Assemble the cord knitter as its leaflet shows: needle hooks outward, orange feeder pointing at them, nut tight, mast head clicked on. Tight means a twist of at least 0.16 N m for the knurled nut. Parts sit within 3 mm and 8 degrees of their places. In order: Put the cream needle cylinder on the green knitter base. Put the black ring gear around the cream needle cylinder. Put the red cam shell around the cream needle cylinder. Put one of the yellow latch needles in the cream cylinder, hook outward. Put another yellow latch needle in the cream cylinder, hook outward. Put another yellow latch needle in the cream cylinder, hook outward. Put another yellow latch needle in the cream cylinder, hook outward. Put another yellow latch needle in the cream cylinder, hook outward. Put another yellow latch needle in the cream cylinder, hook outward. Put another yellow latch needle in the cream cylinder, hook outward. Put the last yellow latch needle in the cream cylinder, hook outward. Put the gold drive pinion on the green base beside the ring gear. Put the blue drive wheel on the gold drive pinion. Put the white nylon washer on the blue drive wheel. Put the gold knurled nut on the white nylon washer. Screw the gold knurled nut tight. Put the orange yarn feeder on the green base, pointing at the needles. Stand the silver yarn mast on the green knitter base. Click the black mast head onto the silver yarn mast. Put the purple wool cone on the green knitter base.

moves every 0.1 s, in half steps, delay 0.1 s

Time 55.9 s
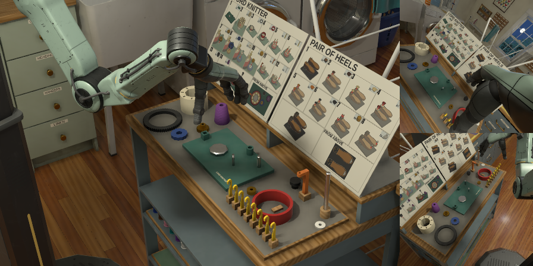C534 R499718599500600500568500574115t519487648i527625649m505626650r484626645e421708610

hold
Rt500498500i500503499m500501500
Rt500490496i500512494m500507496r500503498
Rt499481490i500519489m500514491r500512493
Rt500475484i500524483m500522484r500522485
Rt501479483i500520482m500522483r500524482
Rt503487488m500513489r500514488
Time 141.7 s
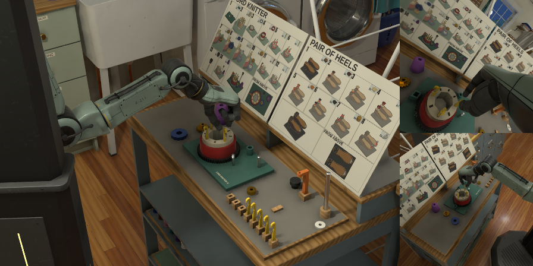C534 R505757643508600504593491537002t520541649i521572650m508552589r487549579e399720586

R512436433499542503500r500500501
R518466405498560505500
R522490387498570505500
R523500381498576505500
R521510381498576505500
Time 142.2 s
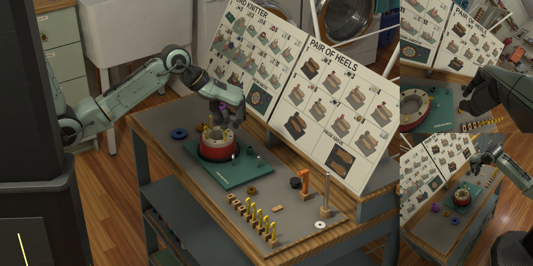C534 R510748617506600501598495482002t520541649i521572650m508552589r487549579e401720585

R522520382498574505500
R522532384500572504500
R520544388500570504500
R518554398499564503500
R516566410499556503500
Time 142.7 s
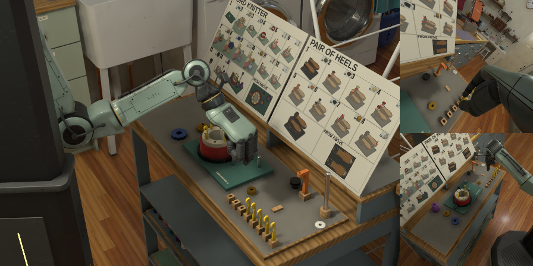C534 R516758587501600501567500426002t520541649i521572650m508552589r487549579e410718585

R512564433499544503500
R506554460498526501500
R501536481497512499500
R499516494
hold
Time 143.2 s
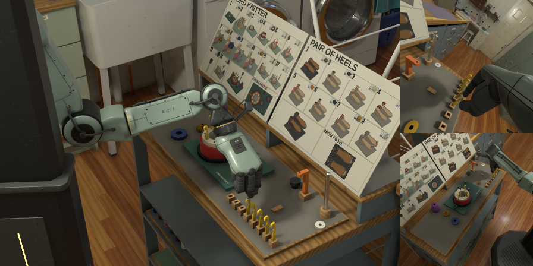C534 R518770576500600500548500412002t520541649i521572650m508552589r487549579e415717584

hold
R503512494500504500500
R504522491500506500500
R503528494500504500500
R502526499
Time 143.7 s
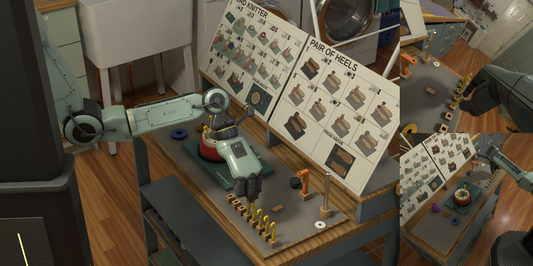C534 R519774575500600500546500411002t520541649i521572650m508552589r487549579e416717584

R500516500
hold
hold
hold
Rt500502500i500499500
Rt500505500i500496500
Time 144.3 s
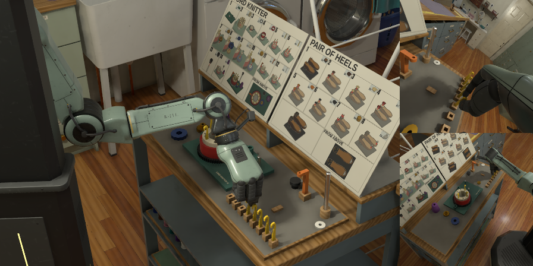C534 R519776575500600500546500411001t520541649i522570650m508552589r487549579e416717584

Rt500505500i500496500
Rt500505500i501495500
Rt500505500i501495500
Rt500503499i500497499
Rt501507497i501494497m500500498r500500498
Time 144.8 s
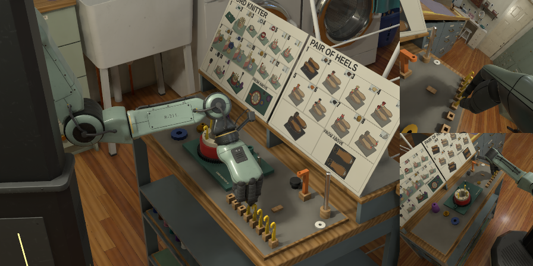C534 R519776575500600500546500411000t520546650i522566651m508552589r487549579e416717584

Rt501511495i502490495m500500496r500500496
Rt501511496
Rm500500496r500500497
R500496500i501490497m500500496r500500497
R500476500m500500496r500500497
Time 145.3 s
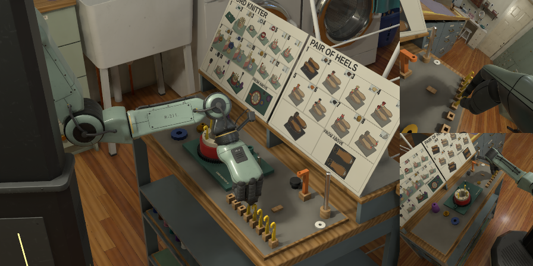C534 R519776575500600500546500411000t520547648i522566649m508552584r487549575e416717584

R501454506500496500500m500500496r500500497
R503444528500472500500m500500496r500501497
R506442554498444501500
R510448570500428500500m500501497r499501497
R509456577500420500500
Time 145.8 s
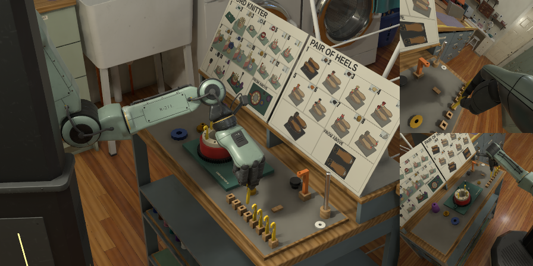C534 R520763583500600499569499428000t519547648i522566650m508553578r487550571e411718584

R510466579499418498500
R511474576501420497500t502510497m500501499r500502498
R510480574504422498500
R509482572504422498500
R506486571502422499500
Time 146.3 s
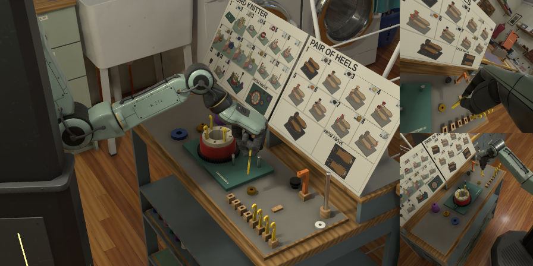C534 R522755604501600499600499496000t520547648i522566650m508554576r486552567e409718584

R502488572502424499500
R496490570504424500500
R492492570504422500500
R485494571504420500500
R481498576504418500500
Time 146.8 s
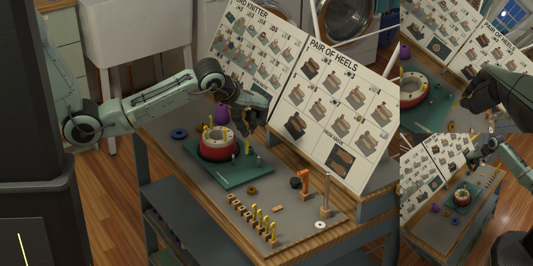C534 R521752624502600501577498564000t520547648i522566650m508554576r486552567e419716585

R476500578504414500500
R474500579504412503500
R474500579504412503500
R474500579504412503500
R472502576504416503500
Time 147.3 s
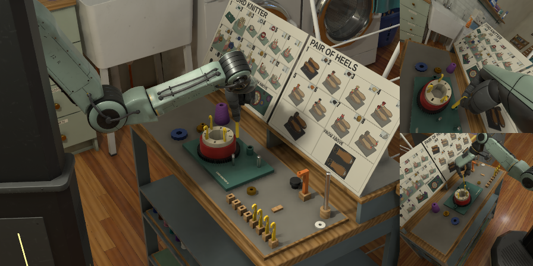C534 R514752646501600504505496600000t520547648i522566650m508554576r486552567e437707593

R477508560504434503500
R485518540501456502500
R492514520501478502500
hold
hold
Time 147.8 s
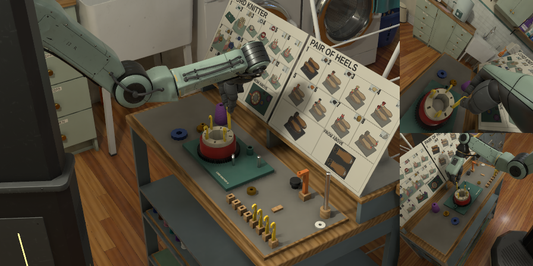C534 R509755657498600505461495592000t520547648i522566650m508554576r486552567e446699600

hold
R498500501
R498504501501498502500
R499508498507496505500
R501510497507498505500
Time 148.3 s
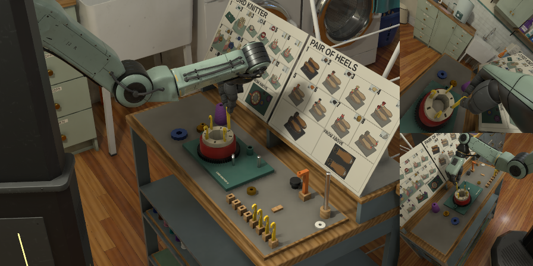C534 R509755658497600506460493592000t520547648i522566650m508554576r486552567e447698600

R501508497504498503500
R500506500
R500506500
R498506501
R500506500
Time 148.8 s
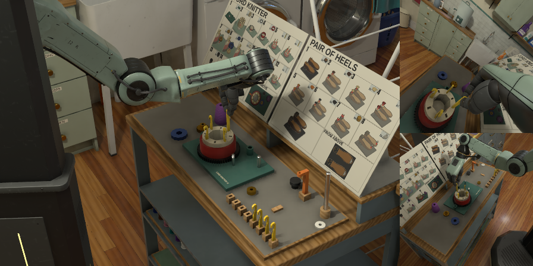C534 R509757657495599508459490591000t520547648i522566650m508554576r486552567e448697599

R500506500
R500504500
hold
hold
hold
